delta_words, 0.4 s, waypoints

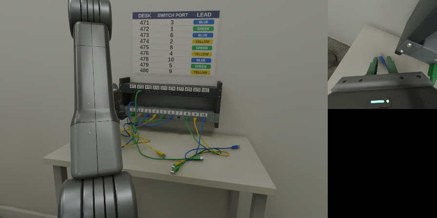R -238 303 956, -10 79 60, 95 -10 29, 26. Base. Camera 1144, 1 22 98, 100 -3 0

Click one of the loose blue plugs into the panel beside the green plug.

R right 1 down 2 tipaway 0 B500500500
